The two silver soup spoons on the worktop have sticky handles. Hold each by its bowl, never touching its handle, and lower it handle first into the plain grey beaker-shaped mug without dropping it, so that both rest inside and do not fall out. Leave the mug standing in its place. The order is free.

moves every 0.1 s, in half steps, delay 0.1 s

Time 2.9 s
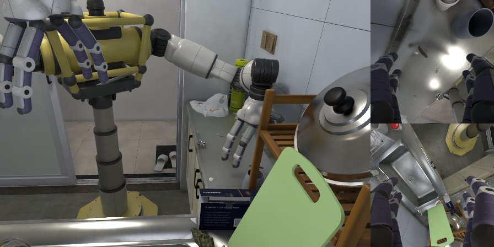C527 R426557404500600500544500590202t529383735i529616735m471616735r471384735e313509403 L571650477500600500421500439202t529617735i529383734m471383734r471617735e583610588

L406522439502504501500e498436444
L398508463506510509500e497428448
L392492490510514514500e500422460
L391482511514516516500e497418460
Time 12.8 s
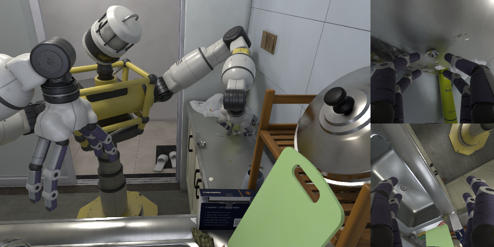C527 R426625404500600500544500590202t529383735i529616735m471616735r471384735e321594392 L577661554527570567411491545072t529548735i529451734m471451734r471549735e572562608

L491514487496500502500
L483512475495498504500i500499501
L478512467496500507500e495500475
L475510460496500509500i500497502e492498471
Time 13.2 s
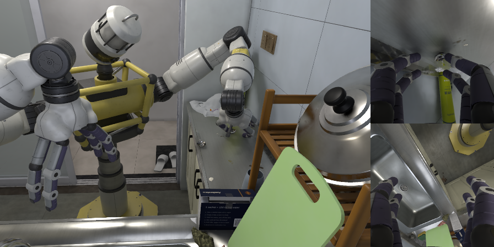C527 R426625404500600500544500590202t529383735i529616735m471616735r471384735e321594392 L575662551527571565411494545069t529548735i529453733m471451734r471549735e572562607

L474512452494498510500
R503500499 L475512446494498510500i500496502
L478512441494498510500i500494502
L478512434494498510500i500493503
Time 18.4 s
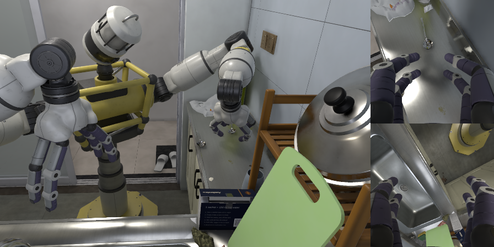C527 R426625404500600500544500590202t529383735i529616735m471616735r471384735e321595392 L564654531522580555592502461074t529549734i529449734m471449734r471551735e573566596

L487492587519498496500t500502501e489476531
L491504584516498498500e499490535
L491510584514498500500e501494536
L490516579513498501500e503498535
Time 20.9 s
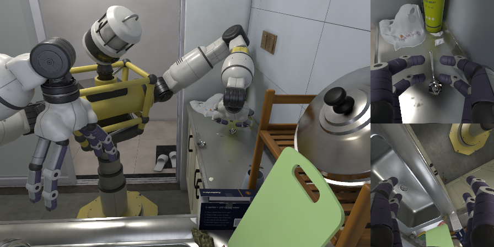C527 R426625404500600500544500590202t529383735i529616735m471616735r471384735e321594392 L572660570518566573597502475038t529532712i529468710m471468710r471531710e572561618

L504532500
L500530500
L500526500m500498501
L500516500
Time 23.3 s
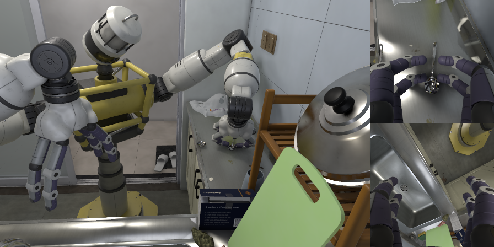C527 R426625404500600500544500590202t529383735i529616735m471616735r471384735e321594392 L565668526511580559598500481029t529527710i529473710m471473710r471527710e569564588

L489508431484498502500e491502470
L488508433486498503500e493504474
L491506447489498502500
L494506461490498501500t500506500i500494500m500492501r500508501
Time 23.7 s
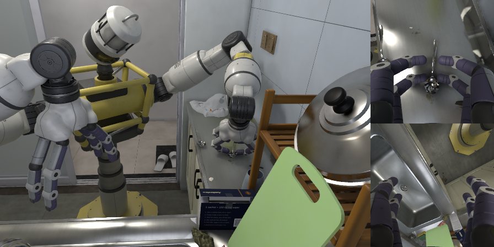C527 R426625404500600500544500590202t529383735i529616735m471616735r471384735e321594392 L563669512509585552599500483029t529527710i529473710m471473711r471527710e567564581

L498502484t500511505i500487507m500483508r500517508
L501498503t500511506m500481509r500519509
L502492508497500501500m500482510r500517510
L502488504497500501500m500486507r500513507
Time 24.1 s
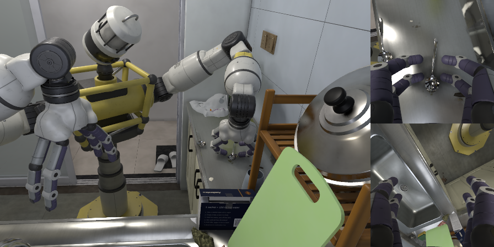C527 R425625404500600500544500590202t529383735i529616735m471616735r471384735e321594392 L562668508509587549599499483051t529538715i529461717m471461716r471540716e567564580

L500482488
L496478476500498500500r500502501e484490480
L495480471m500506497r500493497
R500500500 L497490479497500501500m500509496r500491496
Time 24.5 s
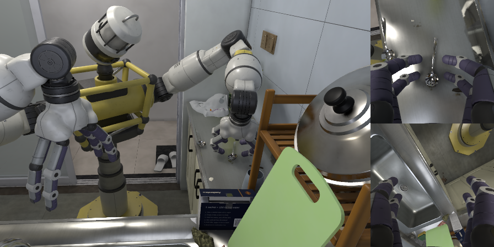C527 R426625404500600500544500590202t529383735i529616735m471616735r471384735e321594392 L562664505508588547599500484053t529539717i529460717m471450722r471549722e566563580

L498498489497500501500t500501501m500509496
hold
hold
Lm500501500
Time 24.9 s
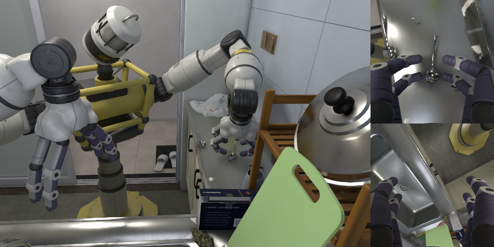C527 R426625404500600500544500590202t529383735i529616735m471616735r471384735e322594392 L561663503507588547599500484054t529540717i529460717m471459717r471541718e565563578

L502502501500502500500
L502508501500508500500
L501516503500514500500
L501520503500512500500
L499520502
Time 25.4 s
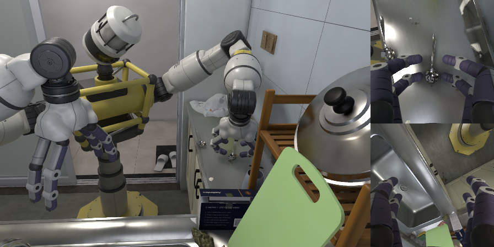C527 R426625404500600500544500590202t529383735i529616735m471616735r471384735e321594392 L562665503510588546598500479054t529540718i529460717m471460717r471541718e566564579

L500516500
L500510500
L500506500
Le497496501
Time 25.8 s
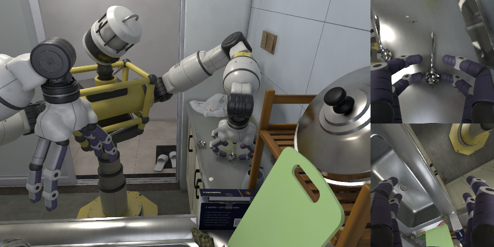C527 R426625404500600500544500590202t529383735i529616735m471616735r471384735e321594392 L562667503511588546597500477054t529540718i529460717m471460717r471540717e567565578

L500510500
L500514500
L500518500m500500501
L500522500
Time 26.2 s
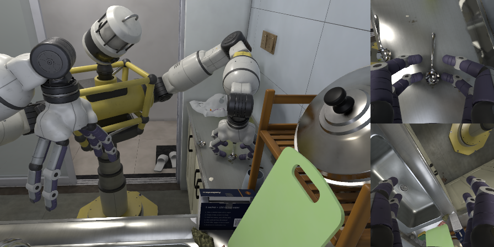C527 R426625404500600500544500590202t529383735i529616735m471616735r471384735e321594392 L562668503511589545597500477054t529540718i529460717m471460716r471541717e566564579

Lm500500502
Lr500499502
Lm500499503
hold
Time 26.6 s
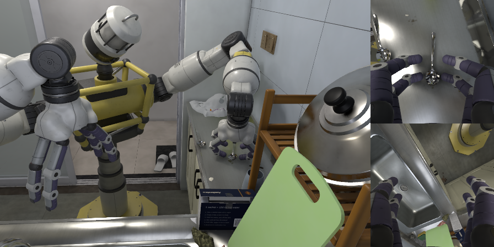C527 R426625404500600500544500590202t529383735i529616735m471616735r471384735e321594391 L562668503511589544597500477054t529540718i529460717m471460716r471541716e567565580

Lt500498497i500502495m500502497r500497497
L501516498t500497498i500502499m500502499r500497499
L501512498t500496499i500507498m500507498r500492498
L499510497t500493498i500511497m500512497r500489497
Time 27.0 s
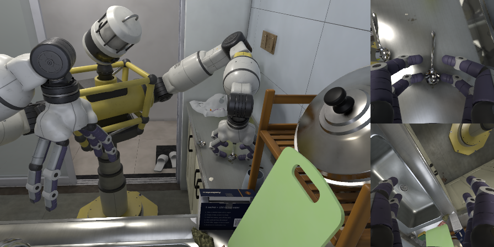C527 R426625404500600500544500590202t529383735i529616735m471616735r471384735e321595392 L562669503511589544597500477050t529538715i529462715m471462713r471537713e567565579

L497514498i500511496
L496514500t500492497i500512495m500512496r500489496
L492508502t500497499i500504498m500504499r500496499
Li500503499m500504499r500496499
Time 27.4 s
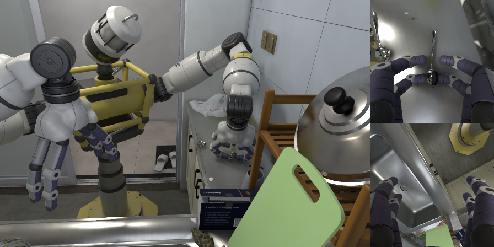C527 R426625404500600500544500590202t529383735i529616735m471616735r471384735e321594392 L561670502511589545597500477029t529530713i529475711m471475709r471526709e567565578

Lt500489494i500513493m500514494r500486494
Lt500487492i500514492m500514494r500485494
Lt500488493i500513493m500513494r500486494
L500500500t500492497i500508498m500509498r500491498
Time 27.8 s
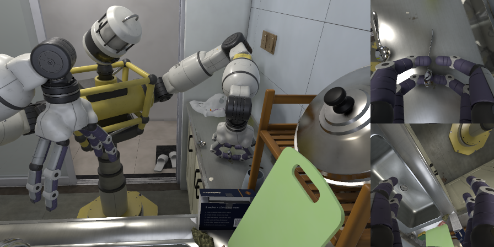C527 R426625404500600500544500590202t529383735i529616735m471616735r471384735e321594392 L560670503511588545597500477005t529518707i529487704m471487705r471514704e567566577

Lt500495499i500506500m500508498r500492498
Lt500496501i500503501m500508499r500492499
Lt500505505i500489507m500492506r500508506
L502496501m500491506r500509506
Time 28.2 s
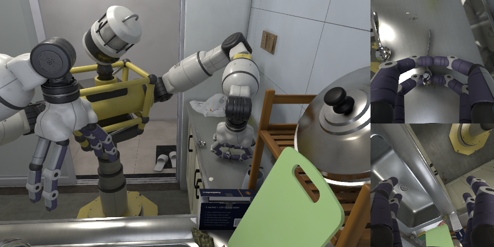C527 R426625404500600500544500590202t529383735i529616735m471616735r471384735e321594392 L560670503511588546597500477000t529514707i529491705m471487707r471513706e567565577

L502490501t500505503m500490505r500511506
L500488500m500492504r500508504e494492501
L500490500m500498501r500501501e493490500
Lm500502498r500497498
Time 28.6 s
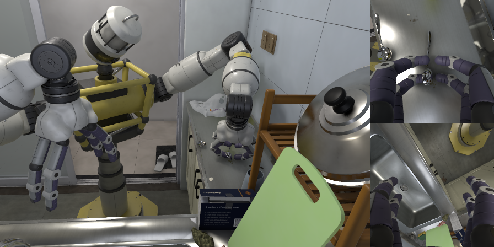C527 R426625404500600500544500590202t529383735i529616735m471616735r471384735e321594392 L561668503511588546597500477012t529519710i529481710m471477713r471523713e566565578

hold
Lt500495500i500505500m500507498r500493498
L498500499
Lm500505500r500495500
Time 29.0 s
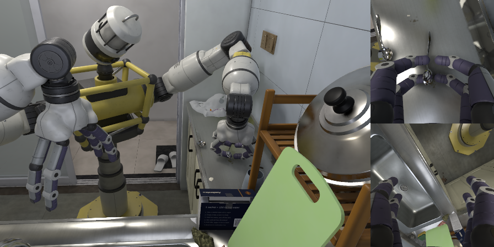C527 R426625404500600500544500590202t529383735i529616735m471616735r471384735e321594392 L561668503511588546597500477009t529517710i529483710m471482710r471518711e566564578

Lt500497500i500505500m500505500r500495500
Lt500497500i500505500m500505500r500499500
Lt500497500i500505500m500499500r500501500
Lt500496500m500498500
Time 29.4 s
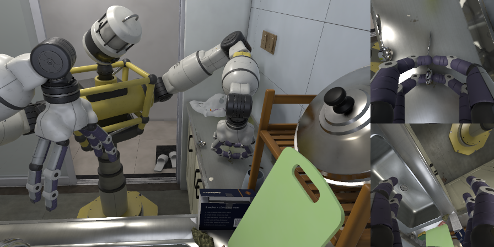C527 R426625404500600500544500590202t529383735i529616735m471616735r471384735e321594392 L560668503511588546597500477000t529512711i529488711m471486711r471515711e566564577

Lt500500499i500502498m500503498r500496498
Lt500500498i500502498m500505498r500495498
Li500503498r500495498
Lt500499499m500504499r500496499
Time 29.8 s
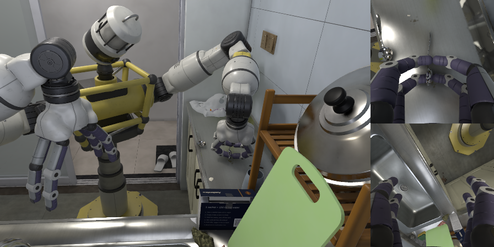C527 R426625404500600500544500590202t529383735i529616735m471616735r471384735e321594392 L560668503511588546597500477000t529512710i529489710m471487710r471514710e566564577

hold
L500494500497498501500
L500482500492496502500
L500466500486494503500
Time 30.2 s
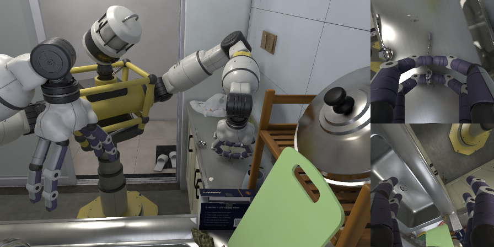C527 R426625404500600500544500590202t529383735i529616735m471616735r471384735e321594392 L560667503510589545597500478000t529513710i529490710m471487711r471514711e566564578

L499454502481494504500e511486557
L500442500477492507500e512482574
L498430499471488508500e513484584
L499420497473484509500e509484579
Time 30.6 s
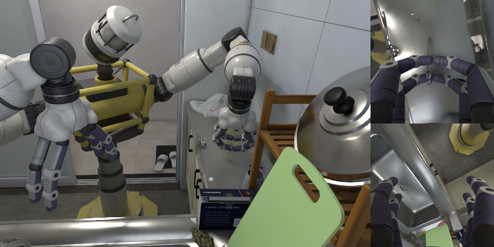C527 R426625404500600500544500590202t529383735i529616735m471616735r471384735e321595392 L560657502506595531599500483000t529513710i529490710m471487711r471514711e568561590

L499412494480480506500e498482556
L498408489490474505500e487476525
L496404488497472505500e477472502
L498414484498470503500e477474492
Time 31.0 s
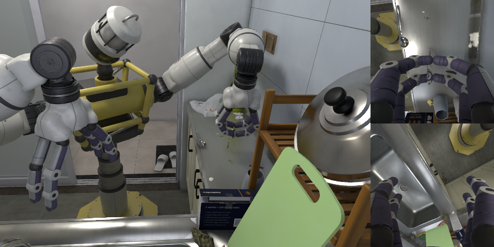C527 R426625404500600500544500590202t529383735i529616735m471616735r471384735e321595392 L559638500498598518600502499000t529513710i529490710m471487711r471513711e567557602

L499432480496468502500
L497450475493466503500e502504497
L497464475491466503500e514514504
L498474473486466503500e509506513
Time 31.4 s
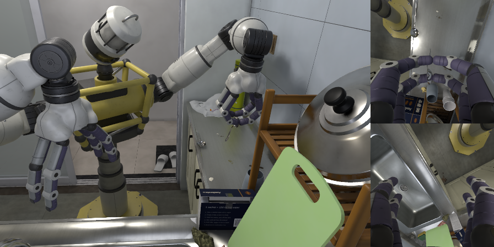C527 R426625404500600500544500590202t529383735i529616735m471616735r471384735e322594392 L558624495492599512597505523000t529513710i529490710m471487711r471513711e564553602

L498478470484466502500e504502517
L498480470486466500500e511510516
L500486471484466499500e514514519
L500488471484468499500e507504523
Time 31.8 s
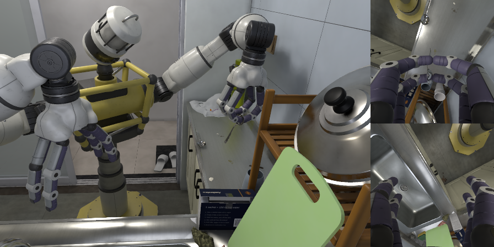C527 R426625404500600500544500590202t529383735i529616735m471616735r471384735e321595392 L558619488490599500588509547000t529513710i529490710m471487711r471513711e566555604

L498486470482468498500e502498523
L497486467483466496500e508506517
L499490468483466496500e509510515
L499492468484466495500
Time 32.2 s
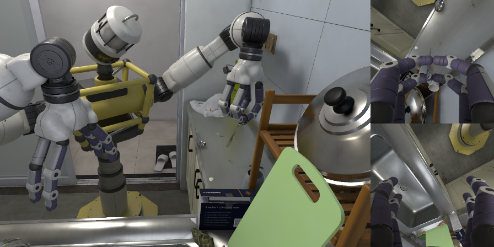C527 R426625404500600500544500590202t529383735i529616735m471616735r471384735e321594392 L558616481494599487574513566000t529513710i529490710m471487711r471513711e567555608

L499488468484466495500
L499486468485468493500
L502488468485468493500e495492504
L500492467485466490500e498496496
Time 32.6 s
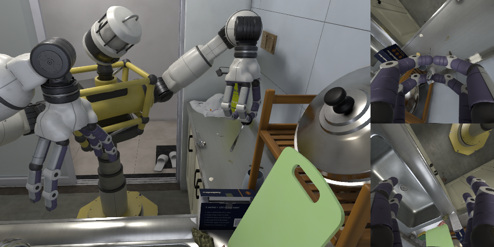C527 R426625404500600500544500590202t529383735i529616735m471616735r471384735e321595392 L558614474503597477556518581000t529513710i529490710m471487711r471513711e565553609

L501492465486466489500e487486494
L500490467488468490500e475474491
L502492468489468491500e474474485
L504494467489468488500e482484476
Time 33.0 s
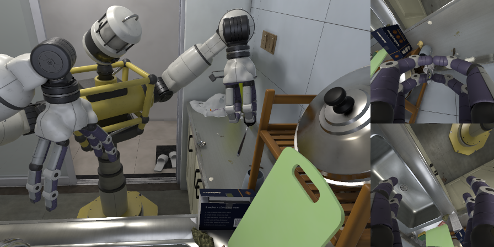C527 R426625404500600500544500590202t529383735i529616735m471616735r471384735e322594392 L559612466517594471535522591000t529513710i529490710m471487711r471513711e562550607

L504498464490466486500e482488469
L504500464490466486500e471480464
L504502467491468487500e467478460
L504504467493468486500e474488452
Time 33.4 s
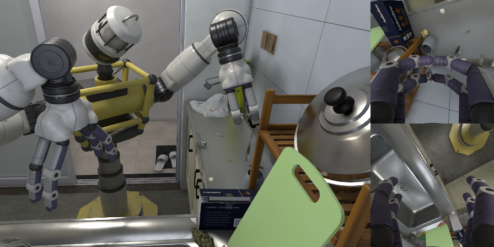C527 R426625404500600500544500590202t529383735i529616735m471616735r471384735e322594392 L561611459532590471513526596000t529513710i529490710m471487711r471513711e557546600

L506508468494470487500e479496448
L506510473495474490500
L502506482497482491500
L501502491497490493500
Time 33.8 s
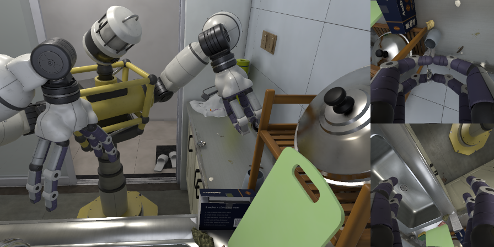C527 R426625404500600500544500590202t529383735i529616735m471616735r471384735e322595392 L563613453545586476494530595000t529513710i529490710m471487711r471513711e552544589

L500500496
hold
hold
hold
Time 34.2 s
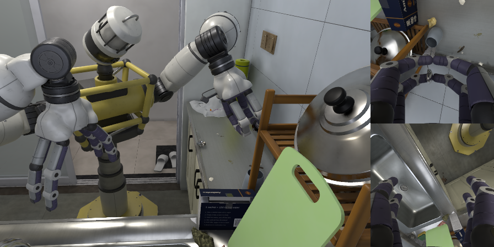C527 R426625404500600500544500590202t529383735i529616735m471616735r471384735e322595392 L563613452547585477492531595000t529513710i529490710m471487711r471513711e550543587

L501516498497500501500
L502534497
L502546497496500502500
L500550496493502503500e520512510
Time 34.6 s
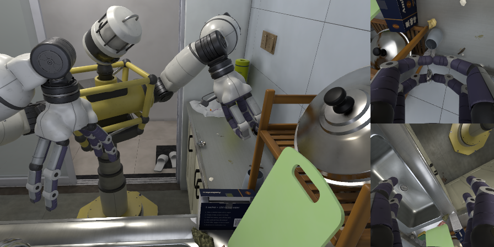C527 R426625404500600500544500590202t529383735i529616735m471616735r471384735e321595392 L563617451547585475492532594000t529513710i529490710m471487711r471513711e551544587

L500550500490502501500e521512518
L502550501487502501500e523514524
L501548503484502502500
L501544503483500501500
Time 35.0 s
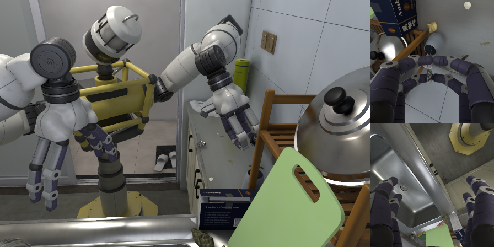C527 R426625404500600500544500590202t529383735i529616735m471616735r471384735e321595392 L564628451546583468493539592000t529513710i529490710m471487711r471513711e555547590

L498542506484500499500
L498542506486502500500
L500538504487502501500e534528522
L500534504487500501500e542540515
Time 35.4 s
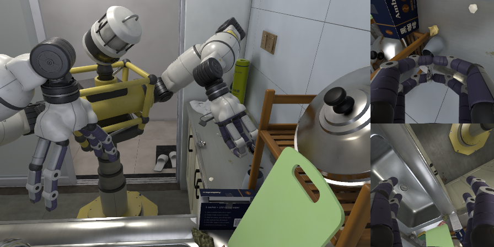C527 R426625404500600500544500590202t529383735i529616735m471616735r471384735e321595392 L563637451547578459493550587000t529513710i529490710m471487711r471513711e560550595

L499532502488500500500e536536511
L501530503490500501500e523524512
L501526503491502499500
L501522503493502500500
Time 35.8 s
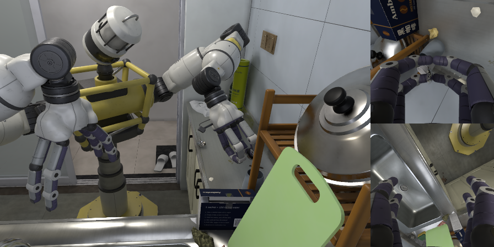C527 R426625404500600500544500590202t529383735i529616735m471616735r471384735e321595392 L563643451548574452493557582000t529513710i529490710m471487711r471513711e567557598

L499516502
L500506500
L500500500500500500500
hold
hold
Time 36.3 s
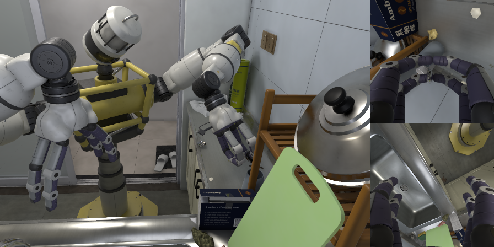C527 R426625404500600500544500590202t529383735i529616735m471616735r471384735e321594392 L563646451547573450494559580000t529513710i529490710m471487711r471513711e569559599

hold
hold
Lt500499500i500500499m500502498r500498498
Lt500505500i500494500m500496499r500504499
Lt500512501i500486501m500488500r500511500
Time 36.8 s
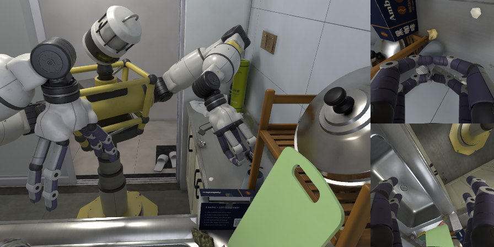C527 R426625404500600500544500590202t529383735i529616735m471616735r471384735e321594392 L563646451547573450494559580000t529513710i529489710m471487711r471514711e569559599

Lt500515502i500484501m500486500r500514500
Lt500510501
hold
Lt500501499
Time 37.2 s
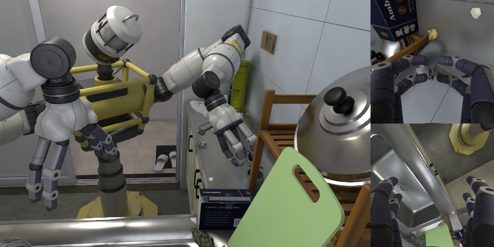C527 R426625404500600500544500590202t529383735i529616735m471616735r471384735e321594392 L563646452547573450494559580028t529527711i529474711m471473710r471527710e569559599

Li500499500
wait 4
L493484507t500510502i500489503m500489503r500510503
L486466515t500512507i500487507m500487507r500512507
L479452522e487478525
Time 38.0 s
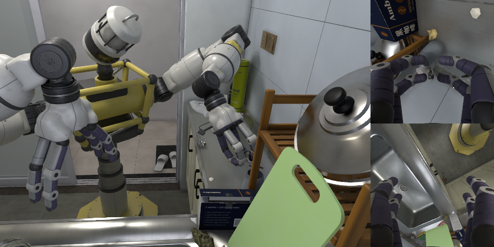C527 R426625404500600500544500590202t529383735i529616735m471616735r471384735e321595392 L563645452547573450494559580033t529529711i529471711m471471711r471529711e569559600

L475448524e483474527
L468444524501502503500e484478528
L458446521502508504500t500502501e491484525
L440462512506518509500t500502501e498494518
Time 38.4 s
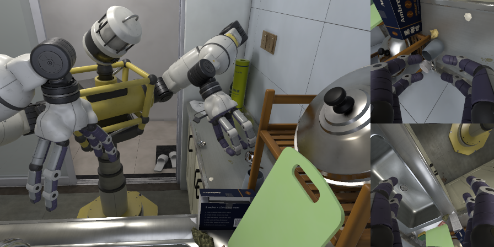C527 R426625404500600500544500590202t529383735i529616735m471616735r471384735e321595392 L557634457547572449494560580054t529540717i529460718m471460717r471540717e566554606

L425480499509526513500t500500499e506504506
L421500490510530514500t500499499e512514493
L421508482512532515500e515520484
L421512482511534516500e515526476
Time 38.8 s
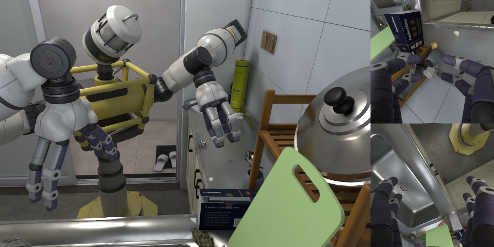C527 R426625404500600500544500590202t529383735i529616735m471616735r471384735e321594392 L542629457533578447504555583055t529540717i529460718m471460717r471540717e566554608

L422514481511536516500e517528473
L423514484512536515500
L427514489514534516500
L429514495514532516500
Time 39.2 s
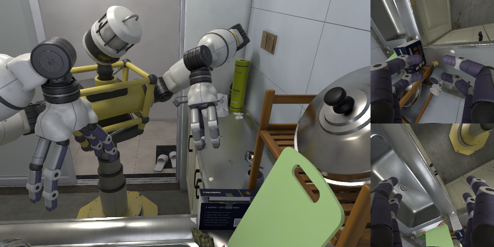C527 R426625404500600500544500590202t529383735i529616735m471616735r471384735e322594392 L524632454512585449520548585055t529540717i529460718m471460717r471540717e569559602

L433514500514534516500
L438514508515534514500e514532466
L444514516516534515500e513530468
L449514524517532514500e515532469
